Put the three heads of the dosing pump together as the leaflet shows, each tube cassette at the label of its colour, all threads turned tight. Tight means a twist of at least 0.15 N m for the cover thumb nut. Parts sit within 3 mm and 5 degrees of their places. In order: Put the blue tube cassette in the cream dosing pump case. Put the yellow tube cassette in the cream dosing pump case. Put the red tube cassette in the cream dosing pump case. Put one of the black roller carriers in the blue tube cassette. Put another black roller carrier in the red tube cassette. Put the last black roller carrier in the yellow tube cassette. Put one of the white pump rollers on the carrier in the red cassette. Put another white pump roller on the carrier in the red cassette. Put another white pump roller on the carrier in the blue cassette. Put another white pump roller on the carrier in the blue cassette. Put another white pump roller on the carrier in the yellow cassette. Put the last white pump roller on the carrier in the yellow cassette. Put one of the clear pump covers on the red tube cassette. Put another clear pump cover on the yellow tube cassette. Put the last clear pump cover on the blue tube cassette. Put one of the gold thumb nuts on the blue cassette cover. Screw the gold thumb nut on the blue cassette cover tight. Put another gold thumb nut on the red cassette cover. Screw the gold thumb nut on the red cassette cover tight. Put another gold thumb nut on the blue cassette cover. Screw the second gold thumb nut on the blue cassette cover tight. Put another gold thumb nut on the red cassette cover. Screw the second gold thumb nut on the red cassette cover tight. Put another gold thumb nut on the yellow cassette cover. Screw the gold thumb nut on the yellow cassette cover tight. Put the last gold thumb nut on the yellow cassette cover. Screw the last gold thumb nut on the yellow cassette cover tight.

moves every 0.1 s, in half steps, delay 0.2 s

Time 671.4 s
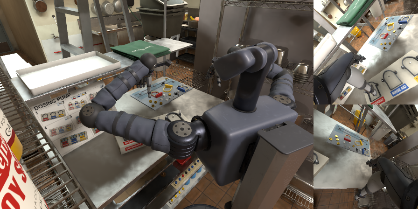C534 R580621496500600500464500593096t515488623i521606624m504606625r487607622l472604602e663604470 L480614457500600500536500407096t515512623i521394624m504394625r487393622l472396602e435598383

hold
R500494500 L500494500
R500480500e500482500 L500480500e500482500
R500464500e500466500 L500464500e500466500
R501452498e499458502 L501452498e500458503
R501452498e499456502 L501452498e500456503
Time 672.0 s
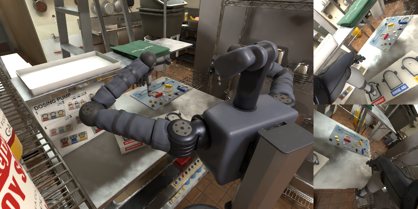C534 R580616496500600500464500593096t515488623i521606624m504606625r487607622l472604602e663600470 L480610457500600500536500407096t515512623i521394624m504394625r487393622l472396602e436594383

R500458500e500456500 L500456500e500456500
R500458500e500458500 L500458500e500456500
R500462500e501460498 L500464500e498458496
R500476500e504468498 L500476500e498468496
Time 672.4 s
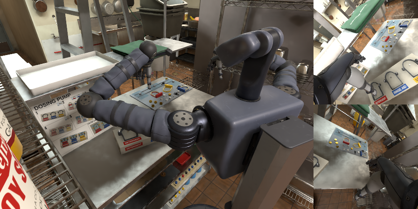C534 R580606496500600500464500593096t515488623i521606624m504606625r487607622l472604602e663591471 L480600457500600500536500407096t515512623i521394624m504394625r487393622l472396602e436585383

hold
hold
hold
hold
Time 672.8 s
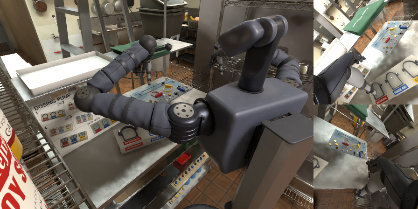C534 R580603496500600500464500593096t515488623i521606624m504606625r487607622l472604602e664587470 L480597457500600500536500407096t515512623i521394624m504394625r487393622l472396602e435581383

hold
hold
L501502498
L504506501498502499500
L509512502498504496500
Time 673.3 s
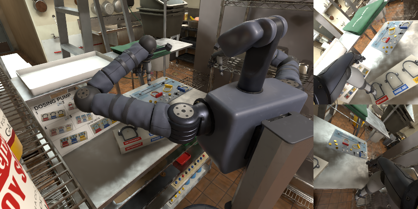C534 R580603496500600500464500593096t515488623i521606624m504606625r487607622l472604602e663587470 L480597457500600500536500407096t515512623i521394624m504394625r487393622l472396602e435581383

L512516501496504495500e501516508
L514518501498504493500e503522512
L519522501496506492500e502524511
L524526501496506492500e502524511
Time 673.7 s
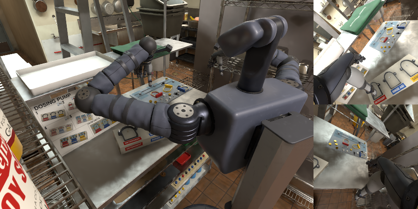C534 R580603496500600500464500593096t515488623i521606624m504606625r487607622l472604602e663587470 L483600457504600498534497406096t515512623i521394624m504394625r487393622l472396602e436584384

L527530500496508489500e503530512
Re500500500 L528534499495508486500e504538511
L531538495493508485500e504546511
L535540493492510484500e508546513
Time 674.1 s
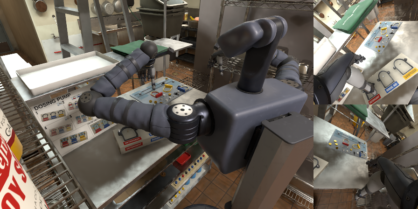C534 R580603496500600500464500593096t515488623i521606624m504606625r487607622l472604602e663587470 L489607457511599494528491404096t515512623i521394624m504394625r487393622l472396602e436591387

L538542493491510481500e509550512
L539542491493508480500e510554507
L541544488492508477500e510560500
L541544485492508477500e512566497
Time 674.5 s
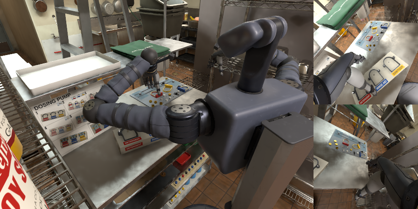C534 R580603496500600500464500593096t515488623i521606624m504606625r487607622l472604602e663587470 L496615456522597487520483404096t515512623i521394624m504394625r487393622l472396602e438602389

L539544481491508476500e516568495
L540542480490506473500e519570491
L540542480491504471500e522570487
L539540477490502470500e525574479
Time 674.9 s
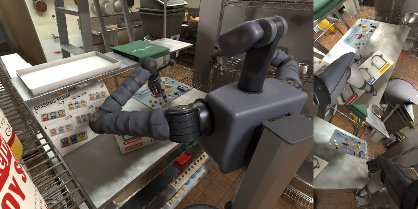C534 R580603496500600500464500593096t515488623i521606624m504606625r487607622l472604602e663587470 L507625451541589478509472404096t515512623i521394624m504394625r487393622l472396602e441617387

L535538473490502470500e527574473
L534538470490500470500e530574465
L530536470488496469500e534572458
L525534469488494469500e537570450
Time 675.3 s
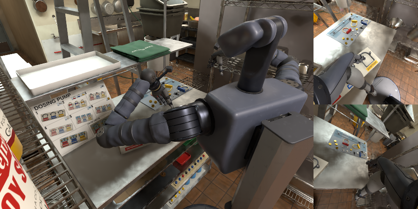C534 R580603496500600500464500593096t515488623i521606624m504606625r487607622l472604602e663587470 L516633445559575472501464407096t515512623i521394624m504394625r487393622l472396602e447633382

L522534467488494469500e539566444
L520532465488492469500e542562439
L515530466487488471500e544556433
L510530466487486471500e548548428
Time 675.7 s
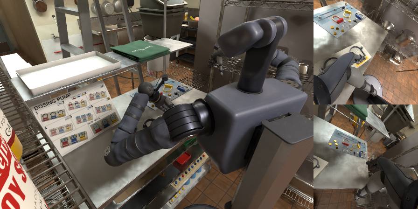C534 R580603496500600500464500593096t515488623i521606624m504606625r487607622l472604602e663587470 L521639439575559469497457410096t515512623i521394624m504394625r487393622l472396602e456648369

L507530463487484473500e549542424
L504530461486484475500e550534422
L501530461485482477500e549526420
L497528460485482477500e550518418
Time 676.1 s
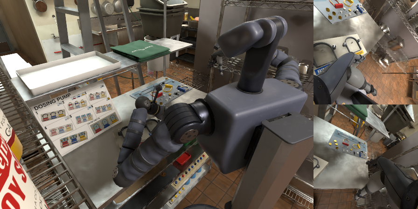C534 R580603496500600500464500593096t515488623i521606624m504606625r487607622l472604602e663587470 L524645431589538474497449414096t515512623i521394624m504394625r487393622l472396602e466657353

L494528458485482479500e550510418
L491530458485480484500e549502420
L492528457483480485500e548496421
L490526456483480485500e547490423
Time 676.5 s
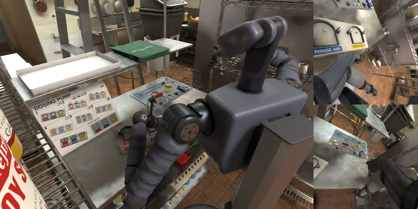C534 R580603496500600500464500593096t515488623i521606624m504606625r487607622l472604602e663587470 L523651422597519486500439421096t515512623i521394624m504394625r487393622l472396602e478659334

L488526456484480488500
L488526456484482491500
L488524456484482491500
L488520456484482491500
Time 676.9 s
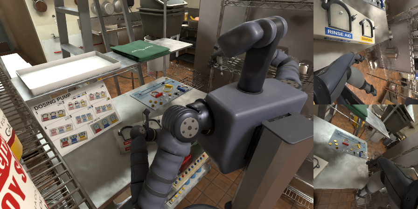C534 R580603496500600500464500593096t515488623i521606624m504606625r487607622l472604602e663587470 L520657413600509500506430429096t515512623i521394624m504394625r487393622l472396602e487656318

L489518457485484494500
L491518458485486497500
L490516460487488498500
L489512464488488499500
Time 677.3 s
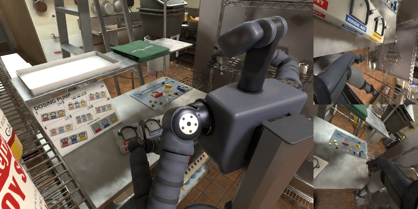C534 R580603496500600500464500593096t515488623i521606624m504606625r487607622l472604602e663587470 L518661404599505512511421439096t515512623i521394624m504394625r487393622l472396602e495649305

L491510468490490497500
L494510471491492498500
L493508475493492500500
L495504479493494500500
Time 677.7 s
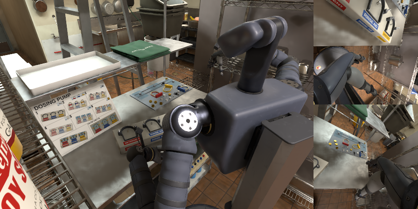C534 R580603496500600500464500593096t515488623i521606624m504606625r487607622l472604602e663587470 L516663397598505520515417447096t515512623i521394624m504394625r487393622l472396602e501643298

L496504485493496500500
L497504490
L498502493498498499500e499490492
hold
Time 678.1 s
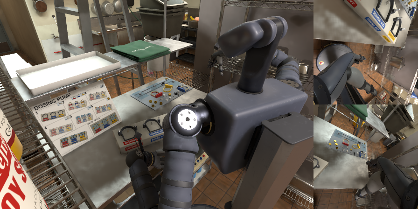C534 R580603496500600500464500593096t515488623i521606624m504606625r487607622l472604602e663587470 L515664393597505523516414451096t515512623i521394624m504394625r487393622l472396602e503640295

hold
hold
hold
Ri501500500r500494501l500499500
Ri502500500m501500500r500467498l502482507
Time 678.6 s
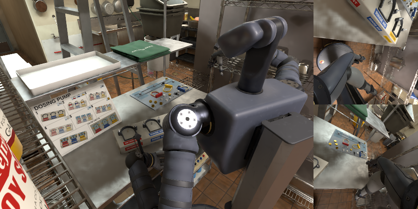C534 R580603496500600500464500593096t515488623i521606624m504606625r487607622l472604602e663587470 L515664393597505524516414451096t515512623i521394624m504394625r487393622l472396602e503639294

Rm502500500r502439474l505451500
Rm502500500r502445453l507438474
Ri501500500r504470452l505457454
Rr502495472l503486462
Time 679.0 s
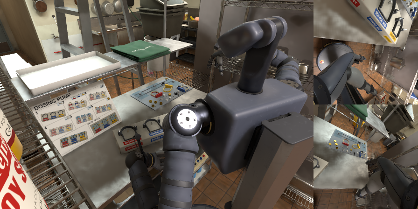C534 R580603496500600500464500593096t515488623i523606624m506606625r490542586l477544591e663587470 L515664393597505523516414451096t515512623i521394624m504394625r487393622l472396602e503639294

Rr500499489l501500481
Rr500500495l501501493
R507500488t500507501i500490501m500492500
R519500464t500512501i500485501m500488500l500500498
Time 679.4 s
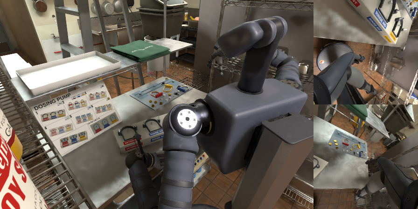C534 R580603496500600500464500593096t515488623i524605624m506606625r490540567l479539561e663587470 L515664393597505523516414451096t515512623i521394624m504394625r487393622l472396602e503639294

R531500441t500512501i500487500m500488500
R537500426t500513500i500489500m500488500
R537500426t500513500i500488500m500488500
R533498435t500513500i500488500m500488500
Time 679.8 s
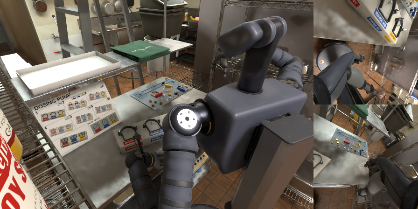C534 R586603485500600500464500593073t515502624i524589625m506592625r490540566l479539560e669587466 L515664393597505523516414451096t515512623i521394624m504394625r487393622l472396602e502639294

R524500453t500512500i500488500m500488500
R511500478t500511500i500488500m500488500
Rt500509500i500490500m500488500
Rt500509500i500495500m500493500
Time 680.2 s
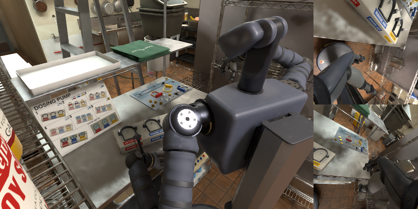C534 R591603474500600501464499593042t515517624i524573625m506576625r490540566l479539560e674586462 L515664393597505523516414451096t515512623i521394624m504394625r487393622l472396602e502639294

Rt500503500i500497500m500495500
Rt500503500m500497500
Ri500498500m500498500 B500500502
Rt501511498i499494499m500495498r500501498l500500499 B500500506
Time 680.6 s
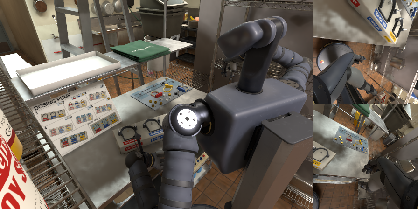C534 R591603474500600500464500593027t515524624i524567625m506567625r490540566l479539560e674586462 L515664393597505523516414451096t515512623i521394624m504394625r487393622l472396602e502639294

Rt500501500i500499500m500499500r500501500l501500500 B500500511
Rt499500500i500502500 B500500517
Rt499497501r500500501l500500501 B500500522
R498500499 B500500528
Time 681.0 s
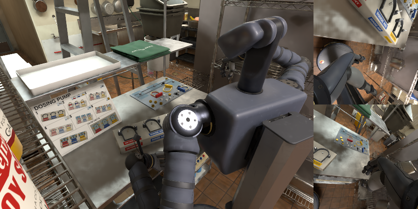C534 R588603475500600500461500592022t515528624i523565625m506566625r490541566l479539559e671586465 L514664391596505526518414452096t515512623i521394624m504394625r487393622l472396602e505639292

B500500533
B500500537
L499500499 B500500541
B500500546
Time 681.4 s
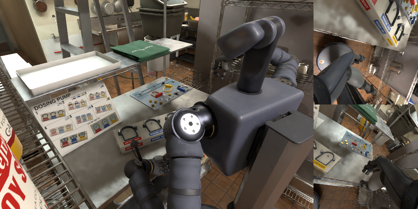C534 R577603476500600500452500588024t515527625i523567625m506566625r490541566l478539560e661586474 L511664385593505536522414454096t515512623i521394624m504394625r487393622l472396602e512639286

B500500551
B500500555
R497500500 B500500559
B500500563
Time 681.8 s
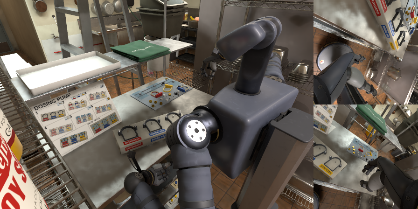C534 R560603475500600500439500580024t515527625i523567625m506566625r490541566l478539560e643586486 L509664376587505549529414458096t515512623i521394624m504394625r487393622l472396602e525639277

B500500567
B500500570
B500500572
B500500575
